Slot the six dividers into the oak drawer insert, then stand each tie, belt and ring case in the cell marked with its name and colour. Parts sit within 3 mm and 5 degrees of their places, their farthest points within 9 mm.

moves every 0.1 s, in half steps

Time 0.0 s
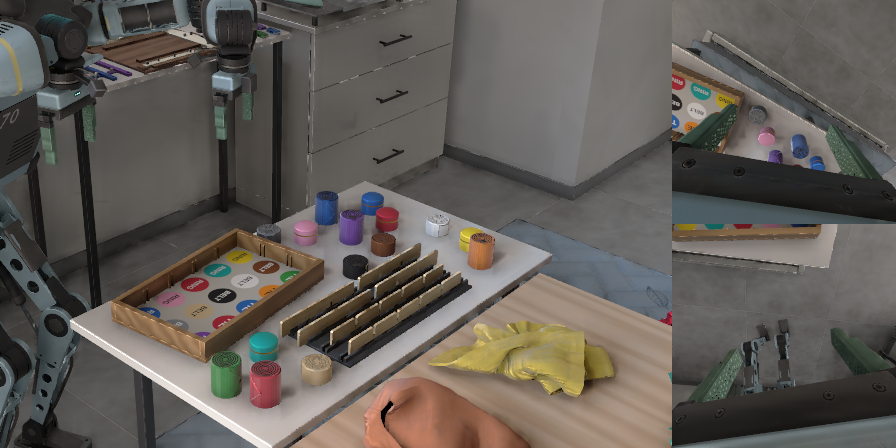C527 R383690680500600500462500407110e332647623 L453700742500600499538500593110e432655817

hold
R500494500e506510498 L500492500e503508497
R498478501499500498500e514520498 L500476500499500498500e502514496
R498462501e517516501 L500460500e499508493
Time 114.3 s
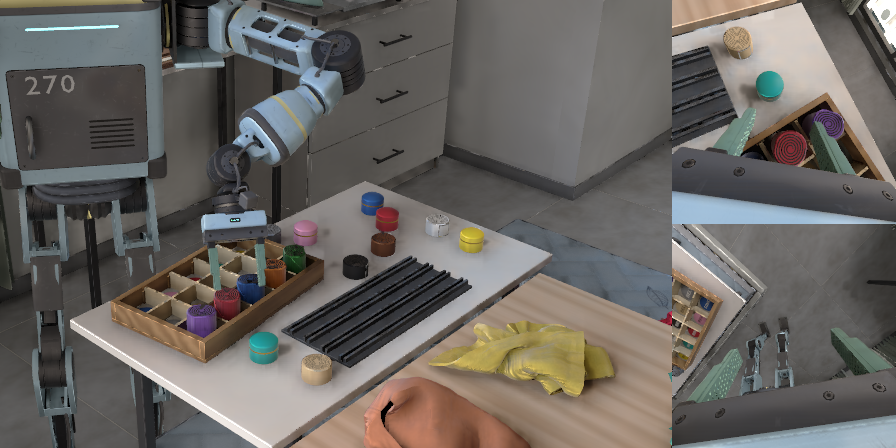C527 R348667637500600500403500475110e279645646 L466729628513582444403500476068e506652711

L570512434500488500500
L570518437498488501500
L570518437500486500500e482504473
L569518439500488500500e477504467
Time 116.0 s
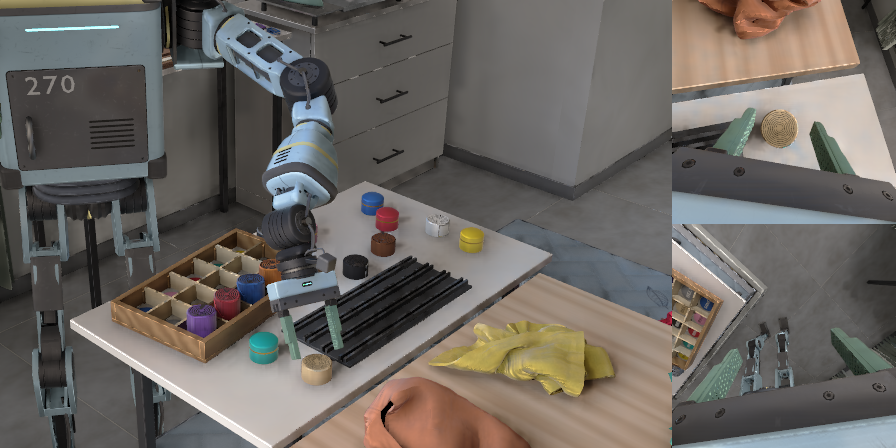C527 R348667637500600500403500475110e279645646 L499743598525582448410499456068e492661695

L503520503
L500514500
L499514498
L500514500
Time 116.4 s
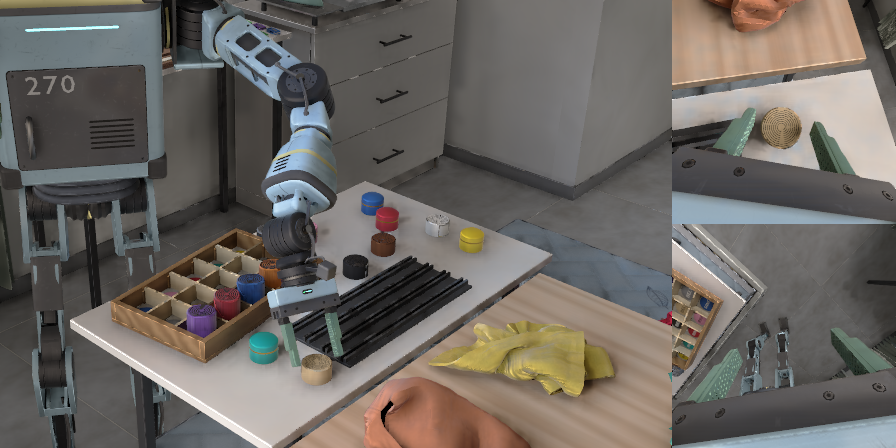C527 R348667637500600500403500475110e279645646 L499746598525582448410499456068e491663695

L501510502
hold
hold
L500500500501500502481
hold
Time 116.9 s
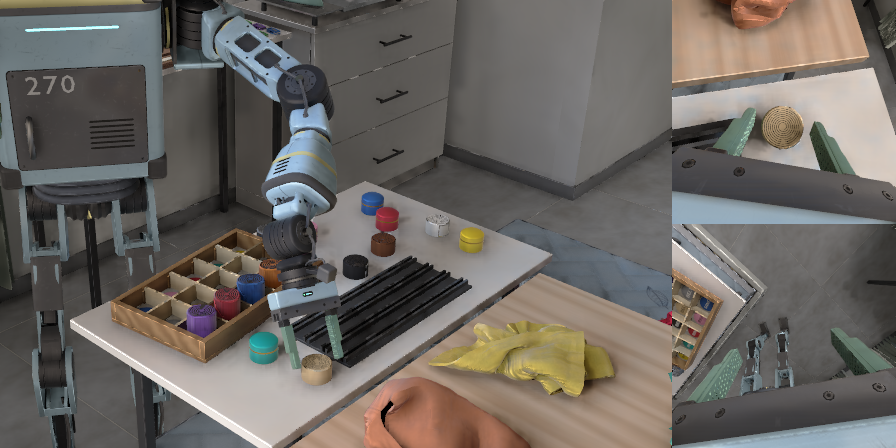C527 R348667637500600500403500475110e279645646 L499747599524582448410499456064e491664694

hold
hold
L500500500499500498497
L500500500499500498497
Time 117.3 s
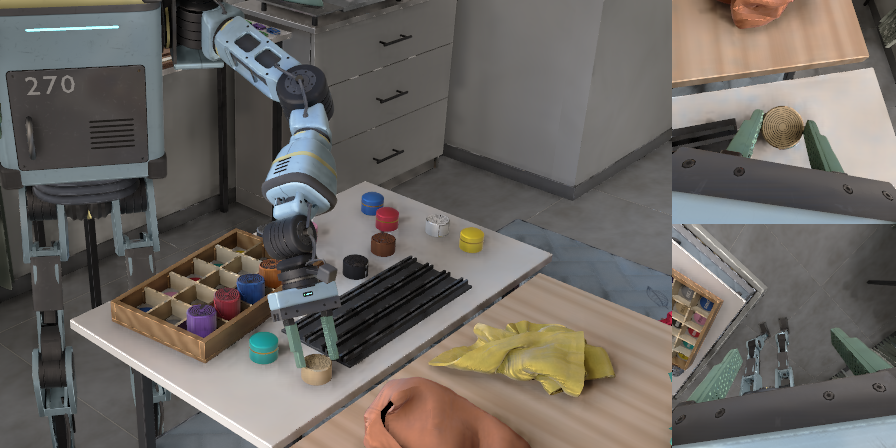C527 R348667637500600500403500475110e279645646 L499747599525582448410499456051e491664694

hold
hold
L500478500500502500500
L495456504
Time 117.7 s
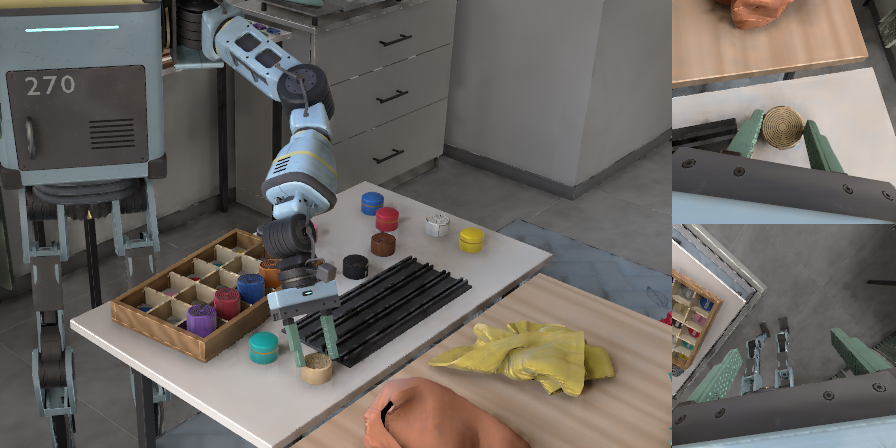C527 R348667637500600500403500475110e279645646 L499746599524582448410499457051e491663695

L474438519500504500500
L452438539501508502500
L436448552500510500500e538454536
L427464560500510500500
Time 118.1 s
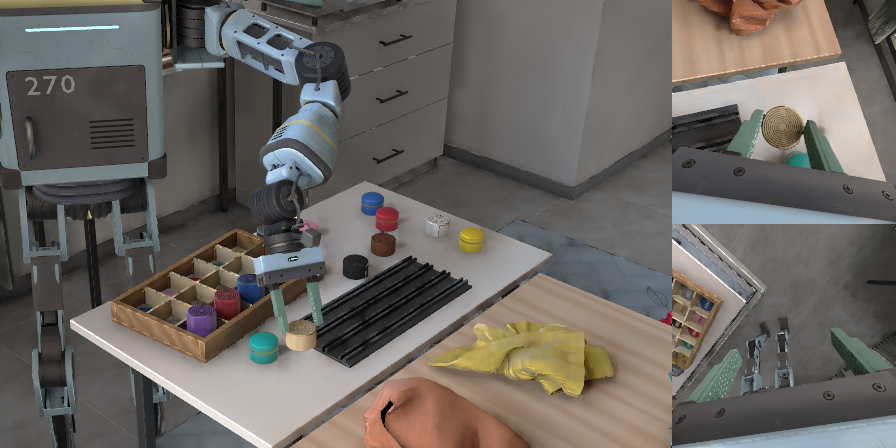C527 R348667637500600500403500475110e279645646 L490733606522581446408499462051e499654701

L423476564500510500500
L421478565500510500500
L421480565501510502500
L420480563501510502500
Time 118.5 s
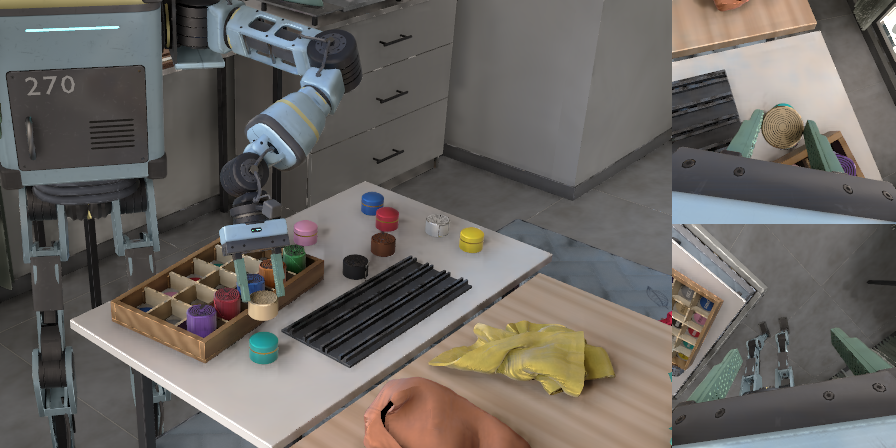C527 R348667637500600500403500475110e279645646 L473728620518581445405499469051e504650708

L420480563500508500500
L420482563500508500500
L421486565501510502500e497494497
L423494564501510502500
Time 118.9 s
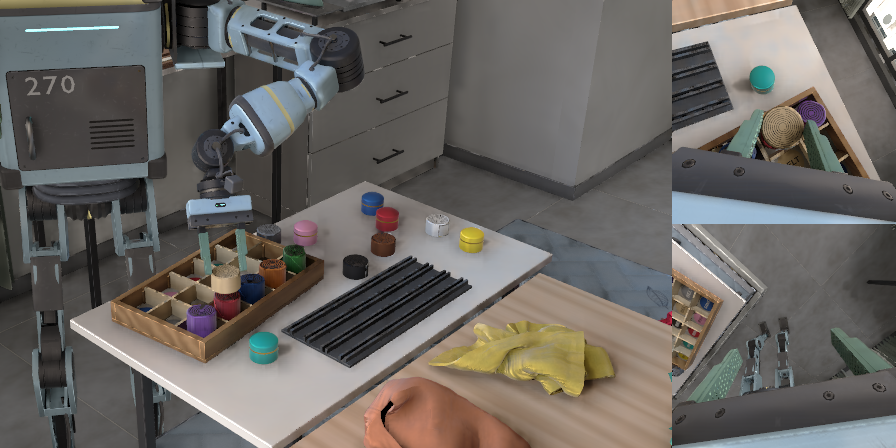C527 R348667637500600500403500475110e279645646 L455724635514582444403499475051e505650709

L430516557500510500500
L441542548502508499500
L465550527500506500500
L489544509
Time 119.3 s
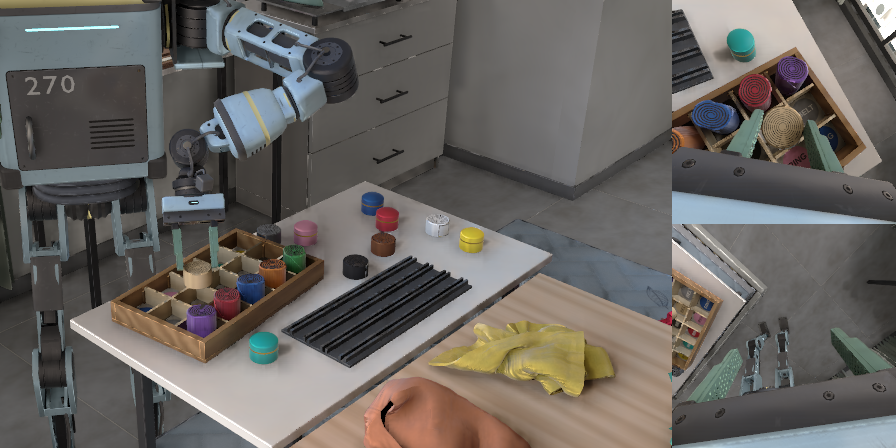C527 R348667637500600500403500475110e279645646 L443730645511581443402500481051e502655705

L500528500
hold
hold
hold
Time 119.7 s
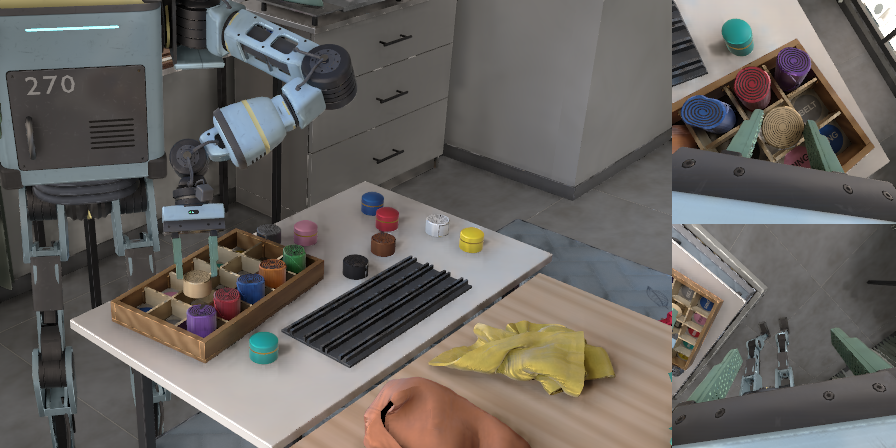C527 R348667637500600500403500475110e279645646 L443734645510581443402499481051e502657705

L501514502
L501528502
L500538500
L500538500
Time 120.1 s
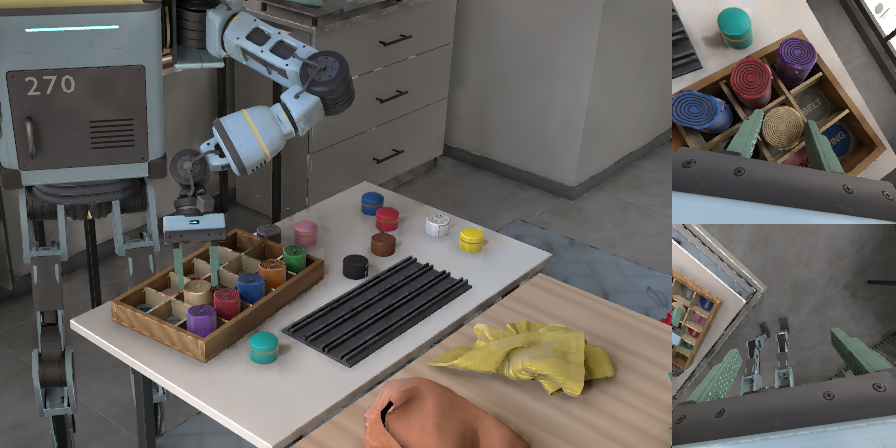C527 R348667637500600500403500475110e279645646 L443740644510581443402499481051e501661705

L498532501
L500520500
L500512500
L500504500500500500503
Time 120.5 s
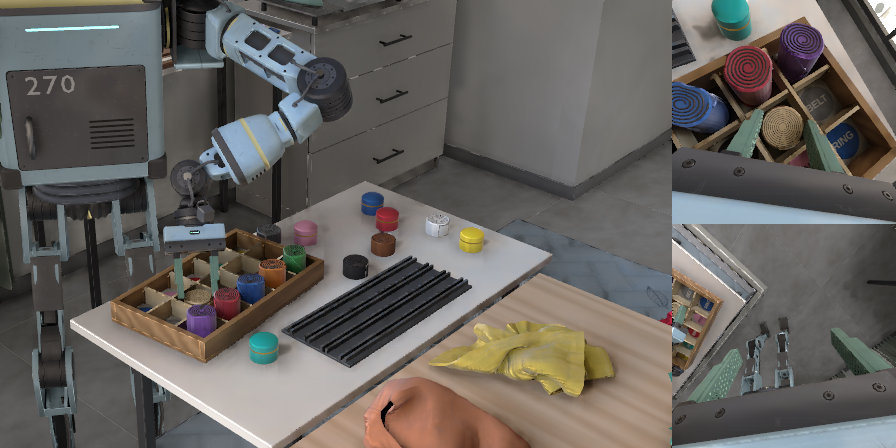C527 R348667637500600500403500475110e279645646 L443745645510582443402499481051e500664705

hold
L500500500
hold
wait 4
L500488500
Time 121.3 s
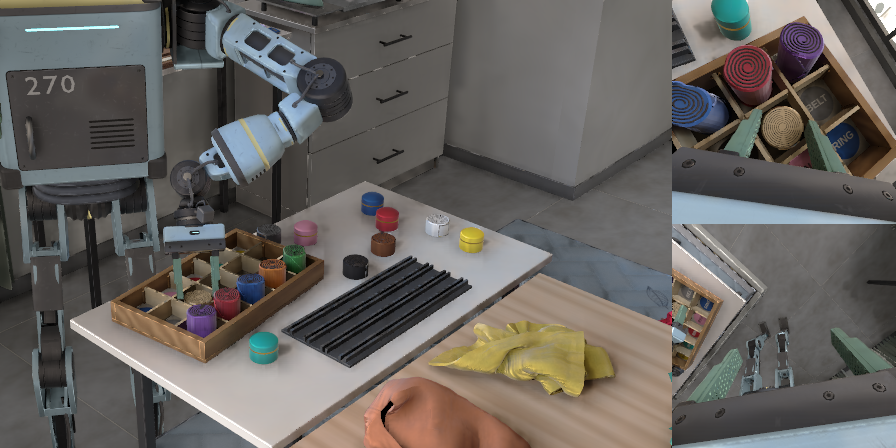C527 R348667637500600500403500475110e279645646 L443744645510582443402499481054e500664704

L501472502
L512450508500492500500
L527440519500484500514e520462517
L553454537500476500500
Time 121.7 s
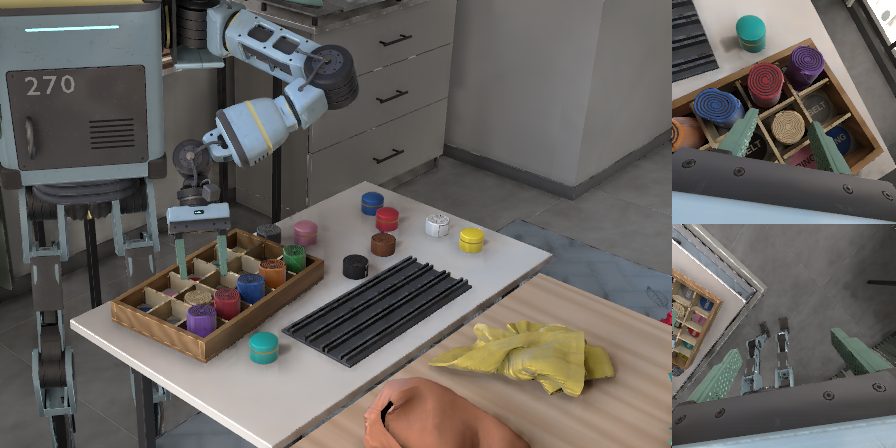C527 R348667637500600500403500475110e279645646 L447733647515581444404499474068e503658707

L577474553500470500500
L589492564500466500500
L590498565500464500500
L589500564502466499500
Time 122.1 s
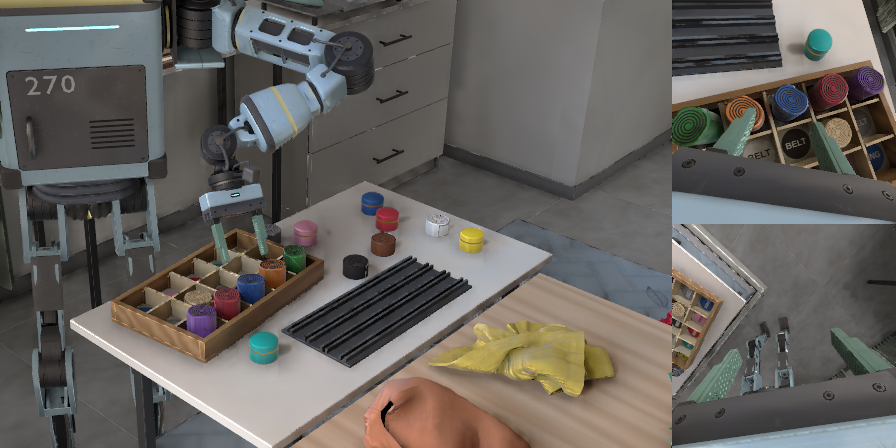C527 R348667637500600500403500475110e279645646 L467731661528581449414499450068e511656723

L589500564502466499500
L589502566500466500500
L589502566500466500500
L587500565500466500500
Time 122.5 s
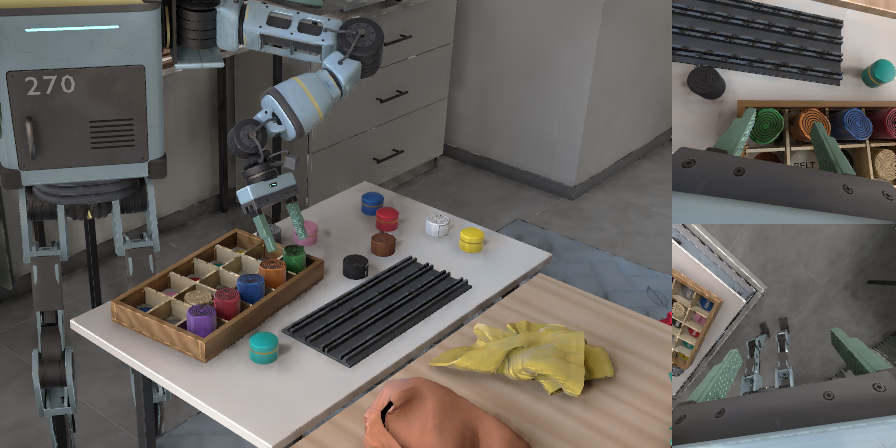C527 R348667637500600500403500475110e279645646 L486732676540582459429499429068e517655742

L587500565500466500500
L587500565502466499500
L587500565502466499500
L587500565500464500500
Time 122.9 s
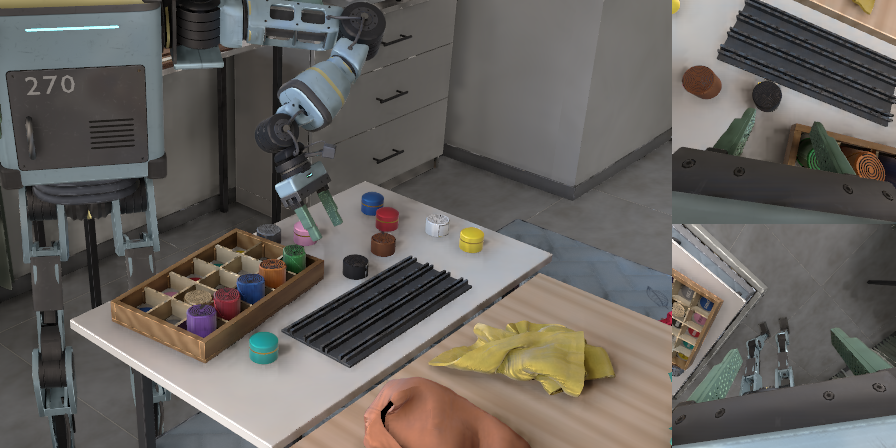C527 R348667637500600500403500475110e279645646 L506732690550582471450499413068e517652761

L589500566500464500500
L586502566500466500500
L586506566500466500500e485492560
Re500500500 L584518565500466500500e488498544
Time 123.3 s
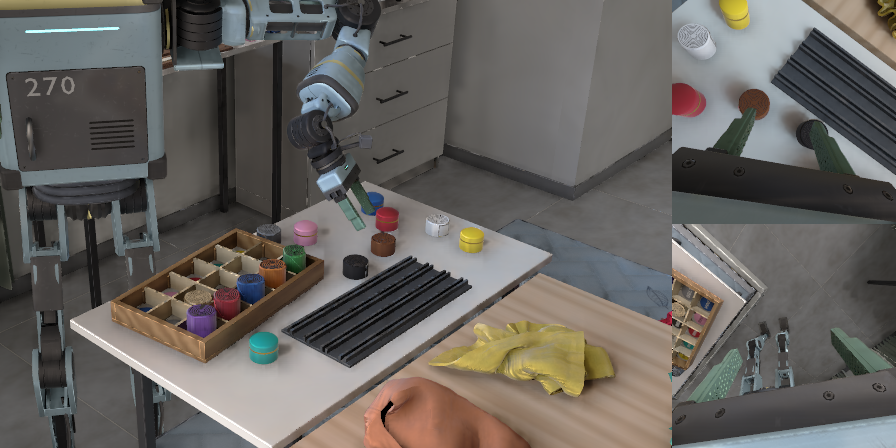C527 R348667637500600500403500475110e279645645 L525733705555582485475499403068e515649776

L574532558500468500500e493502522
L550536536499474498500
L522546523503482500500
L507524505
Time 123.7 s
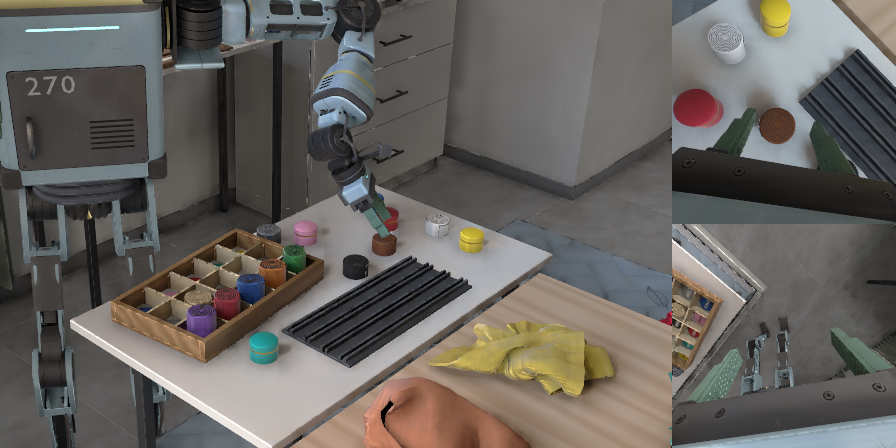C527 R348667637500600500403500475110e279645646 L534741712557582495492499400068e515649776

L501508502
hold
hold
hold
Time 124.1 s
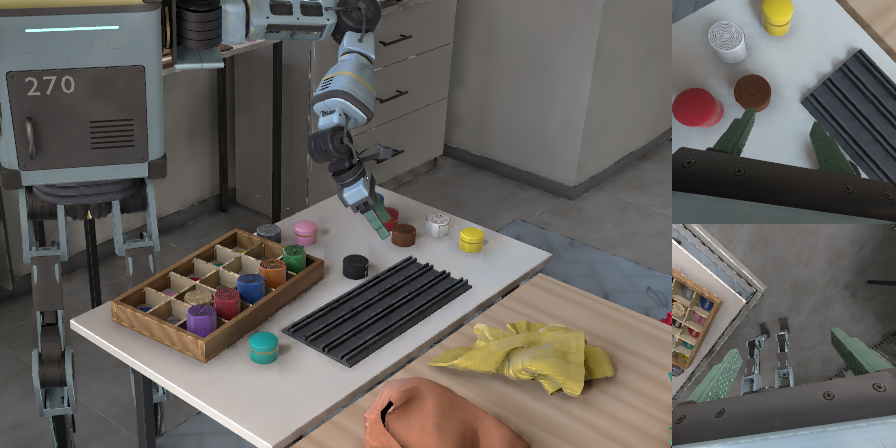C527 R348667637500600500403500475110e279645646 L534742712557582495492499400068e515649776

L509488508500500500494
L520478520
L538484538
L551498551
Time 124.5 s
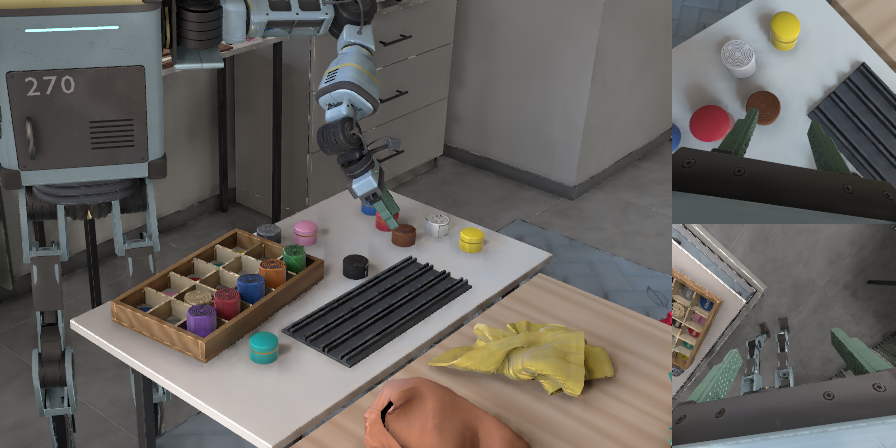C527 R348667637500600500403500475110e279645646 L541739718557582495492499400062e513648782

L543512544
L525520526e495504512
L512514511
L504504502499498498500
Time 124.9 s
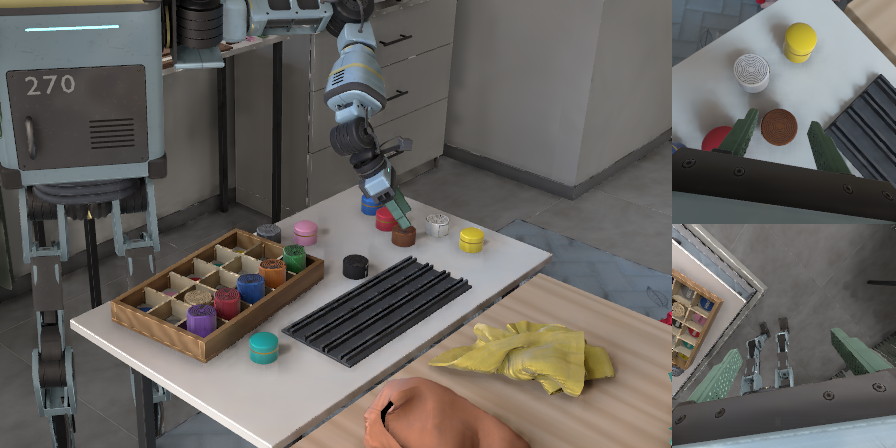C527 R348667637500600500403500475110e279645646 L546741723557582495492499400062e511648786

hold
hold
L502514499
L503528500
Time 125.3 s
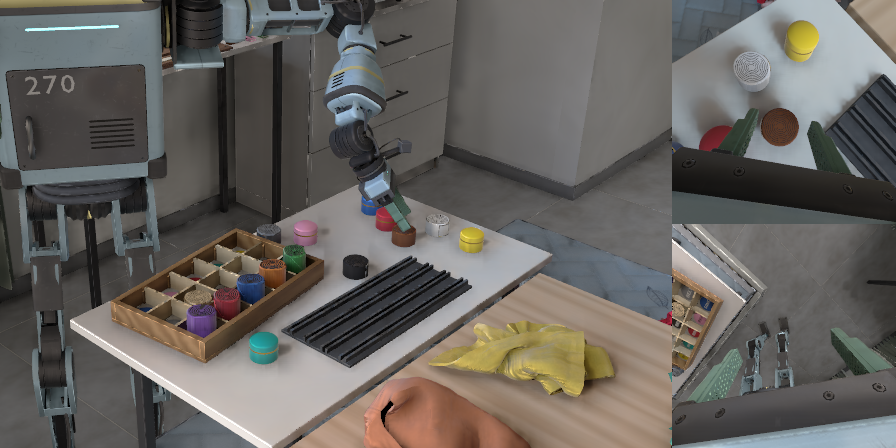C527 R348667637500600500403500475110e279645646 L546744723557582495493498400062e512648785

L501528502
L498520501
L500510500
hold
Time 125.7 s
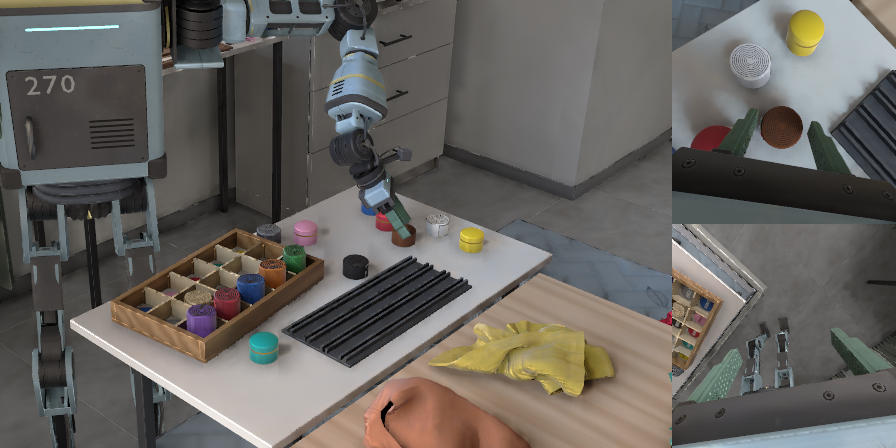C527 R348667637500600500403500475110e279645646 L546747723557582495493499400062e513649782

hold
L500500500501502502487
hold
L500500500500500500500
L500500500500500500496
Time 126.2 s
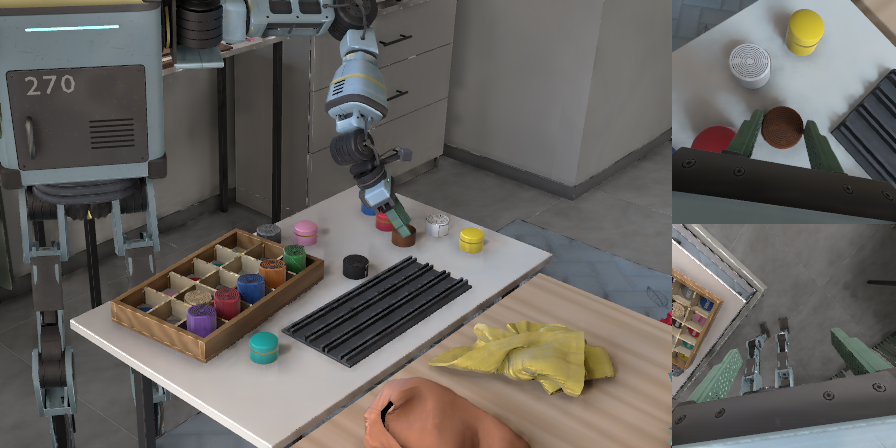C527 R348667637500600500403500475110e279645646 L546747723557582495492499400051e513649782

L500500500500500500500
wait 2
L497476500
L492454497500498500500
L469442485500494500500
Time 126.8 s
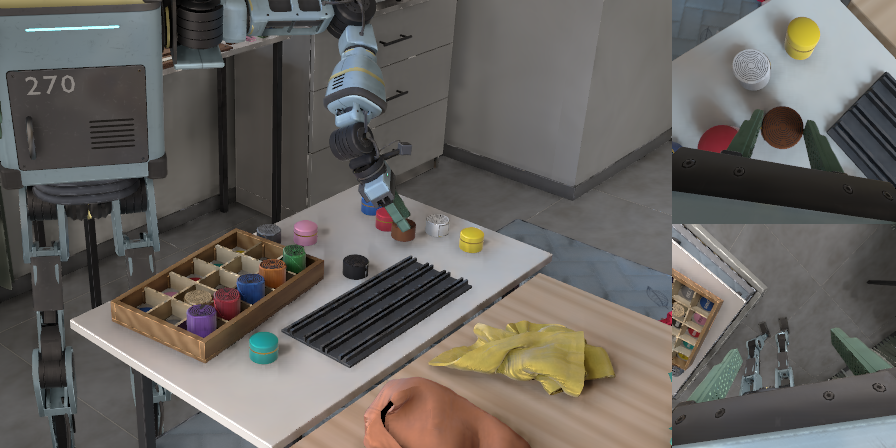C527 R348667637500600500403500475110e279645646 L545742723557582495493499400051e512648785

L440440470502492499500
L421452460502490499500
L410472456500490500500
L406482454500492500500
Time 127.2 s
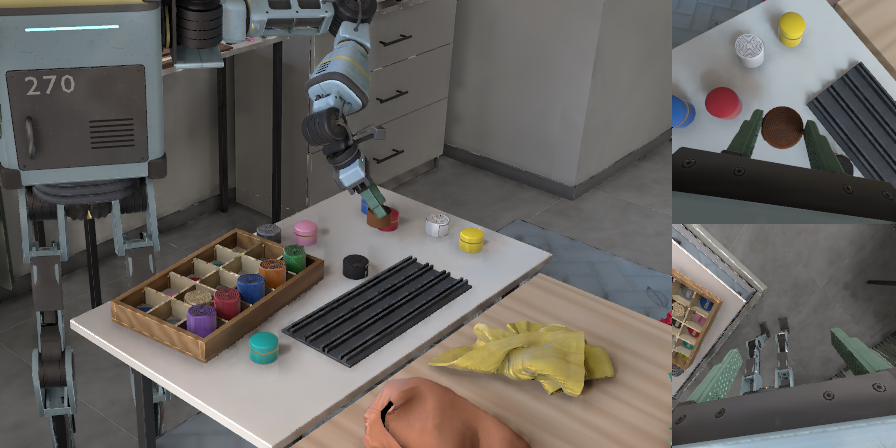C527 R348667637500600500403500475110e279645646 L529732715557582499500499400051e513648781

L404486453500492500500
L406486454500490500500
L406486454500490500500
L404486453500490500500
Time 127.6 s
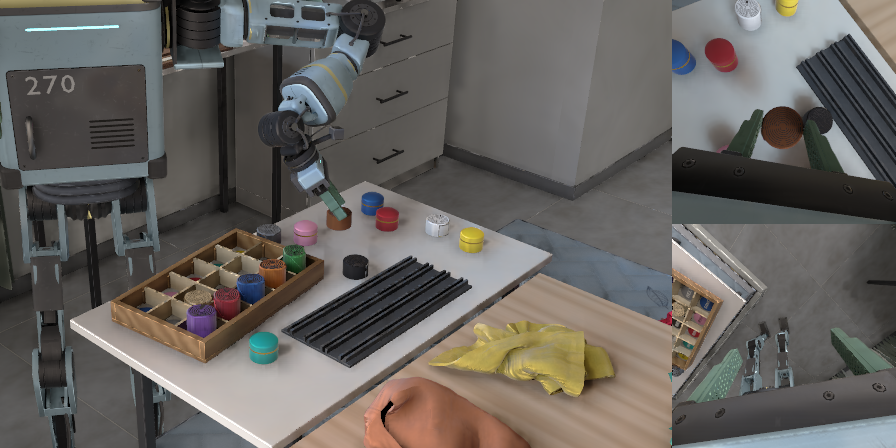C527 R348667637500600500403500475110e279645646 L507729705557582503507499400051e517651760

L407488453500492500500
L404488453500492500500e488514376
L406492454501490502500e477514372
L408504455501490502500
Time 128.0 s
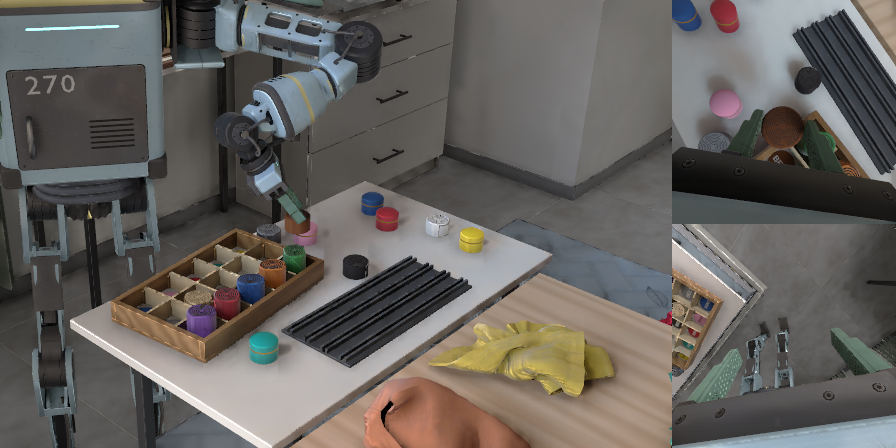C527 R348667637500600500403500475110e279645646 L486726695557582507514499401051e515655733

L415522459500492500500e456526387
L444532472498494501500e461514420
L474538488500496500500e478510459
L493526498
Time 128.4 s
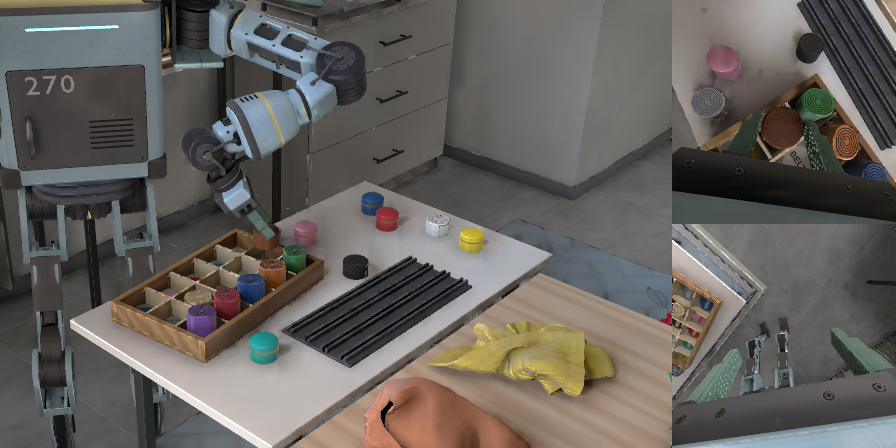C527 R348667637500600500403500475110e279645646 L473733689556582510519499402051e507660715

L500510500
hold
hold
L501514502
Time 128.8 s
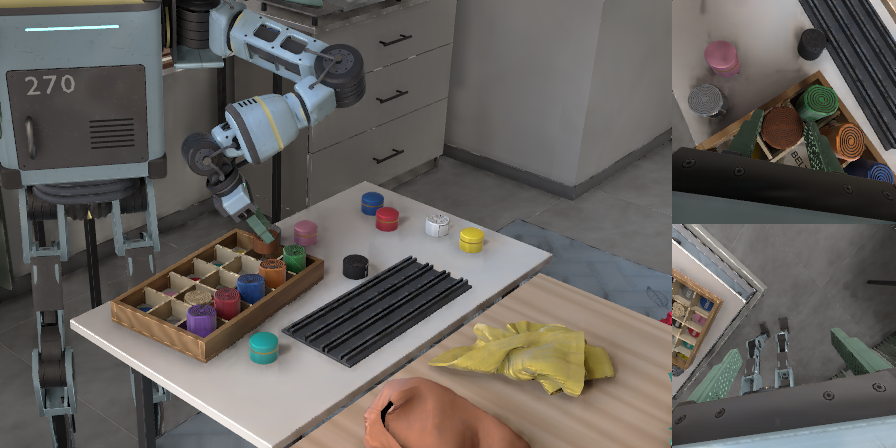C527 R348667637500600500403500475110e279645646 L473734689556582510519499402051e507660715

L501528502498500501500
L500536503
L500538500
L499532498
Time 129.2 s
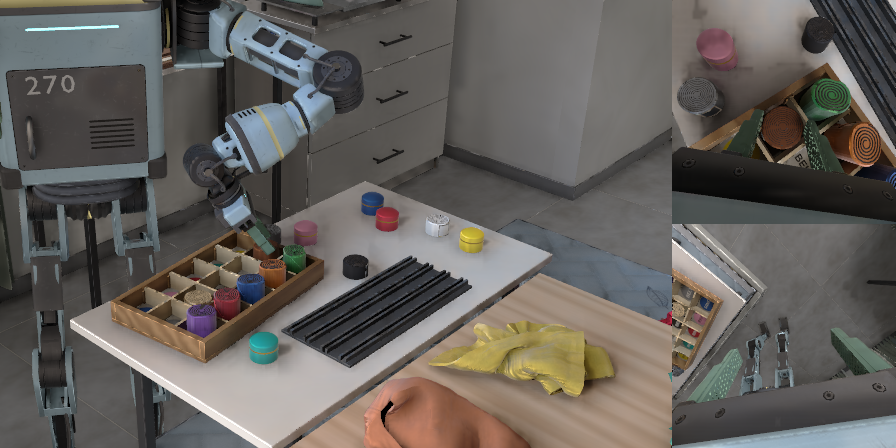C527 R348667637500600500403500475110e279645646 L474742689556582510519499402051e506664714

L499520498
L500510500
L501506502500500500510
L500502500500500500503
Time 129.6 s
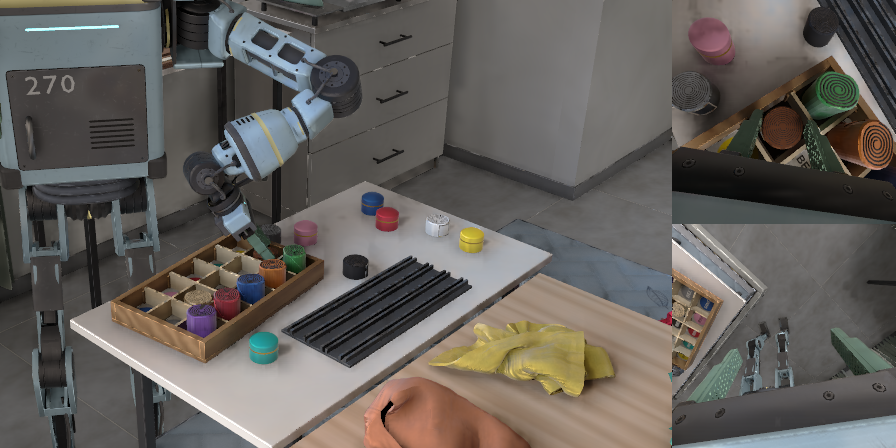C527 R348667637500600500403500475110e279645646 L474745689556582509519498402058e505665714

hold
hold
hold
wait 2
L500488500
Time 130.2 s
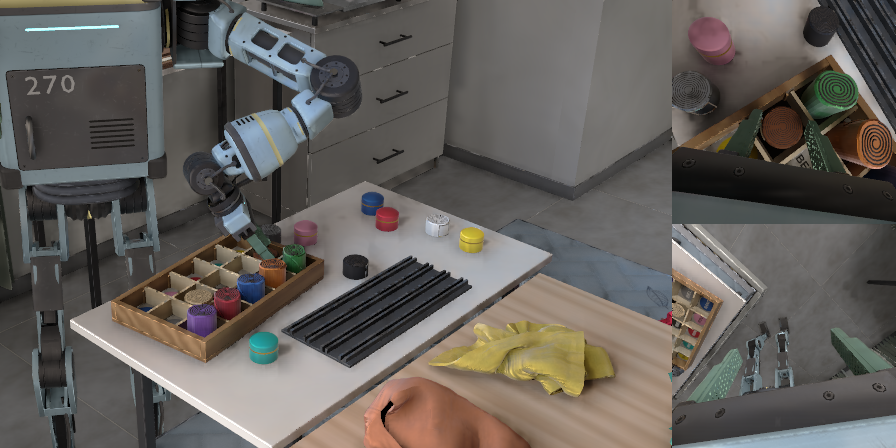C527 R348667637500600500403500475110e279645646 L473745689556582510519499402054e505665714

L501472502
L503448503501498502500
L510434505501496502514
L538450520500494500500e529462543
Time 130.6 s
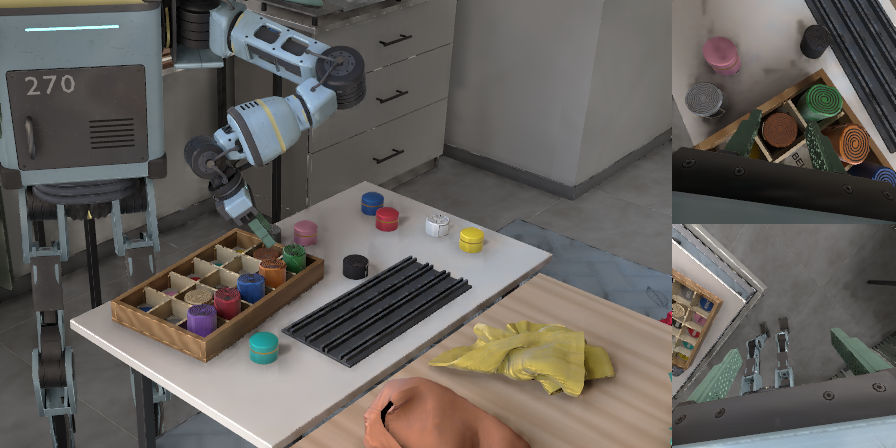C527 R348667637500600500403500475110e279645646 L475734689555583510520499402061e508660717

L571478537502488499500
L587496546502486499500
L590504547500486500500
L587506546499486498500
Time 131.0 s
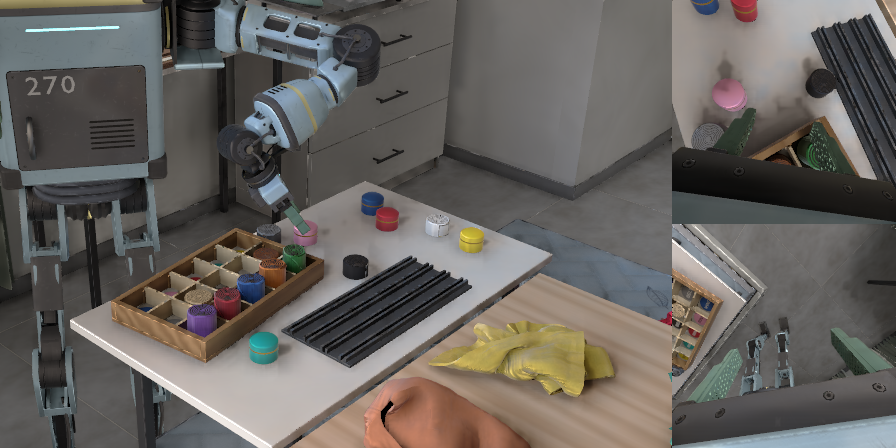C527 R348667637500600500403500475110e279645646 L492732699554583516529500404068e516655736

L587506546499486498500
L587508546500486500500
L587508546500486500500
L587508546500486500500
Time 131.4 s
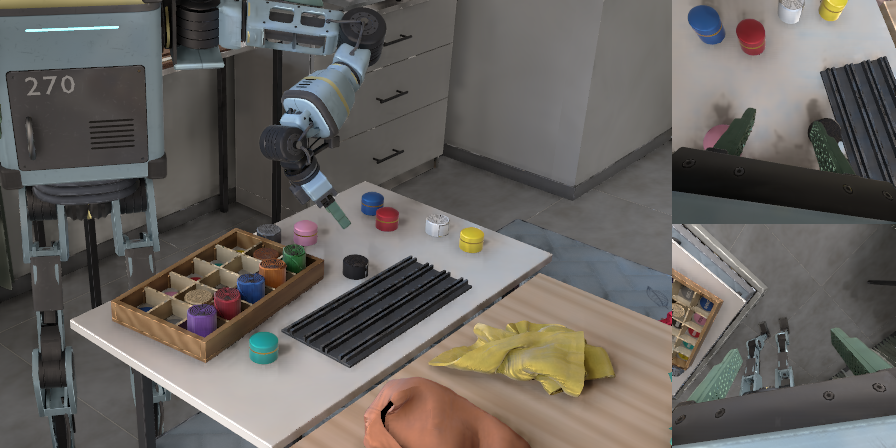C527 R348667637500600500403500475110e279645646 L511734709552583522539499408068e518652756

L587506546502486499500
L586506545502486499500
L586506545499486498500
L586508545499486498500
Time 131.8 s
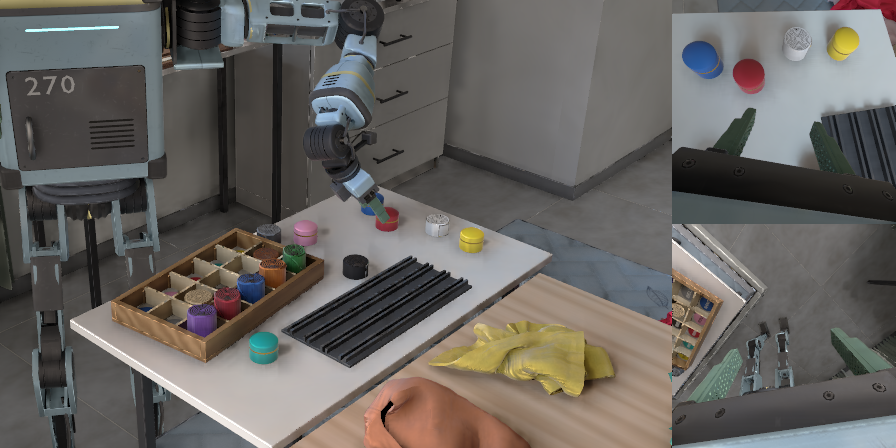C527 R348667637500600500403500475110e279645646 L531735719550582527549499413068e516650769

L586508545500486500500
L586506545500486500500
L587506546500486500500
L586510545500486500500
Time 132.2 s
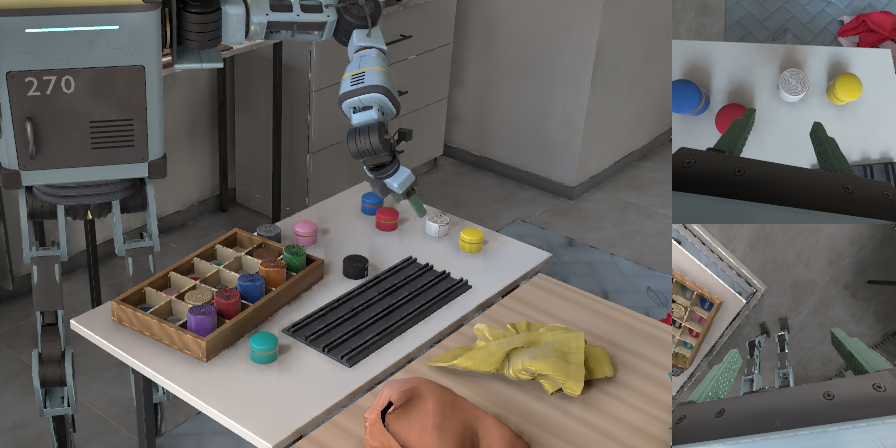C527 R348667637500600500403500475110e279645646 L550737729546582533559500419068e515648775

L582514543500486500500
L560518530499490498500
L537522518499494498500
L515516508
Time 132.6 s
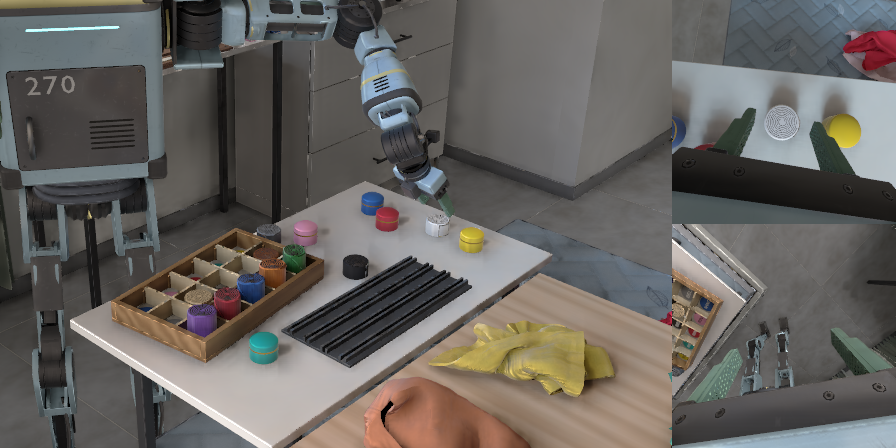C527 R348667637500600500403500475110e279645646 L564741736543583536565499424068e516649773

hold
hold
hold
hold
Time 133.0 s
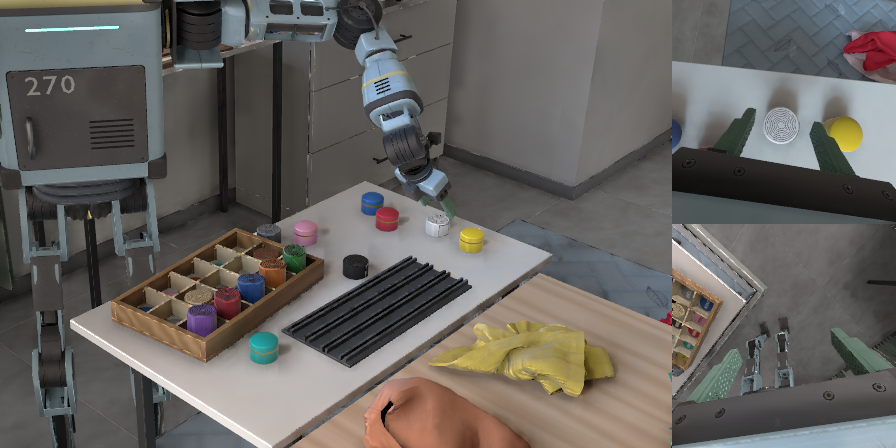C527 R348667637500600500403500475110e279645646 L564742737543583536565499424068e516649773

L503510503
L505518506502498499500
L504520505
L503516500500500500500
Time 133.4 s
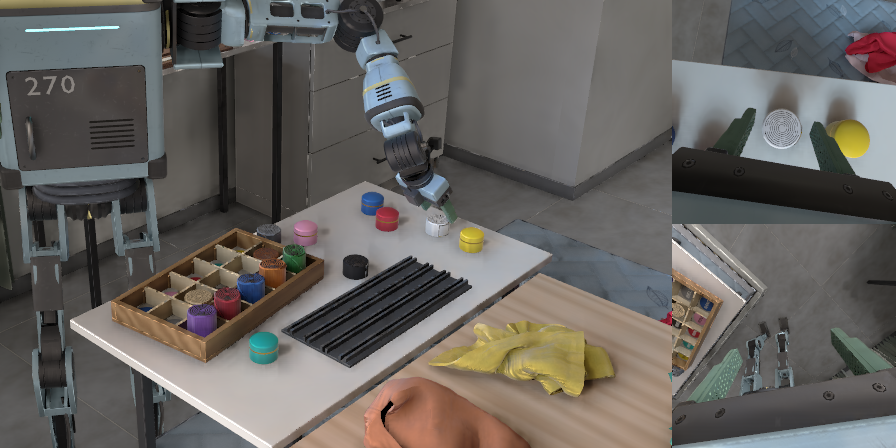C527 R348667637500600500403500475110e279645646 L565745737543582537566499425068e516650771

L499514498
L499514498
L500508500
hold
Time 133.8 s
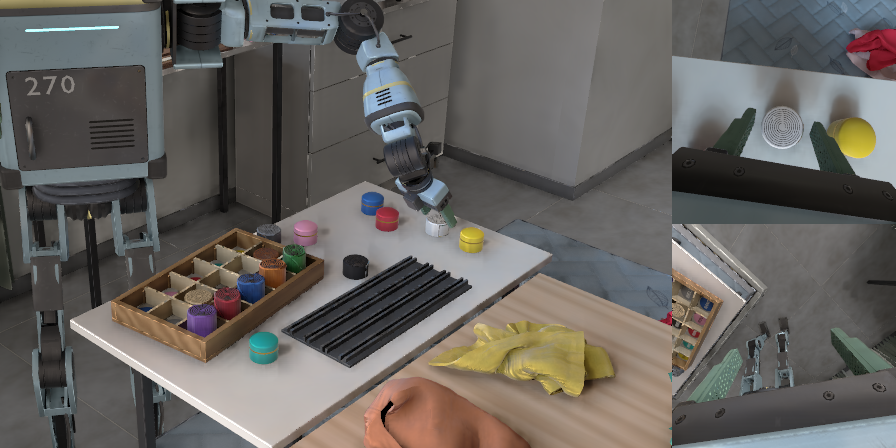C527 R348667637500600500403500475110e279645646 L565748737543582537565499424068e516651769

hold
L500500500500500500481
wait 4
L500500500500500500497
hold
hold
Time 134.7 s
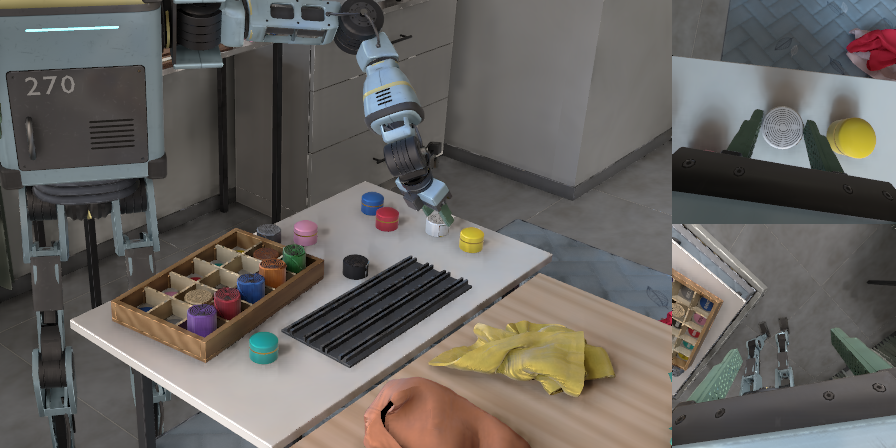C527 R348667637500600500403500475110e279645646 L565748737543582537565499424051e516651769

L500480500
L496456498
L478440487500504500500
L455436472500510500500
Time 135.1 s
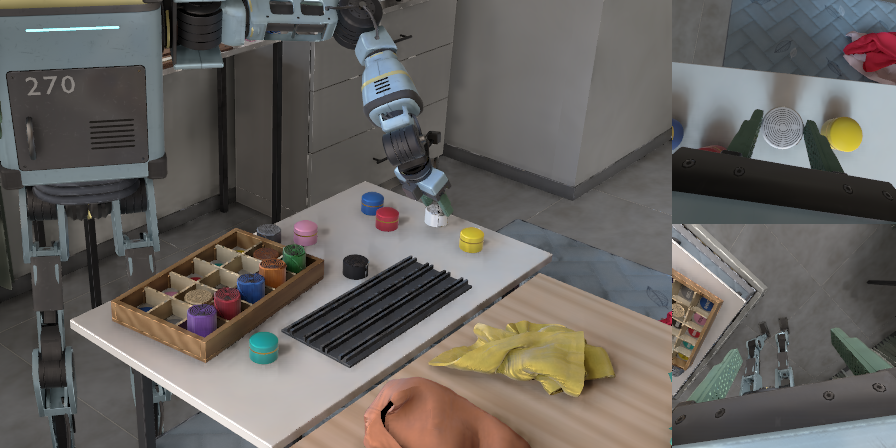C527 R348667637500600500403500475110e279645646 L563739736544582536564499424051e515648774

L434454459500512500500
L420476450500512500500
L416488445500512500500
L413490445500512500500
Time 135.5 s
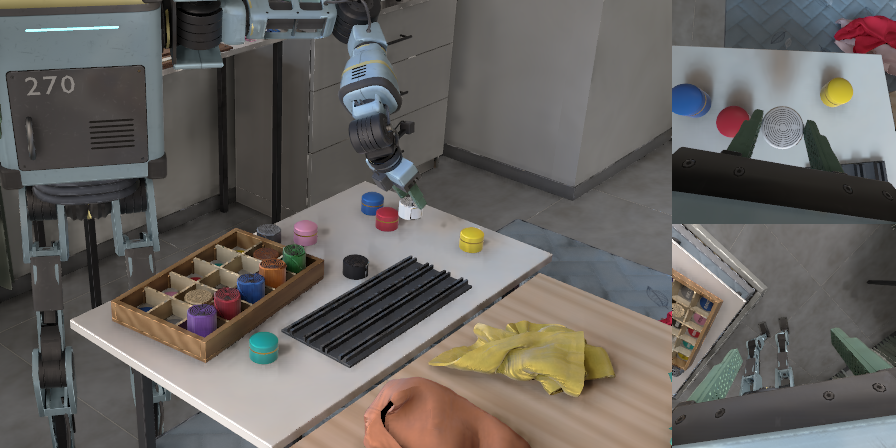C527 R348667637500600500403500475110e279645646 L546732726547582531557499418051e515647775

L412492446501512502500
L412492446501512502500
L413492445500512500500
L415492447500512500500
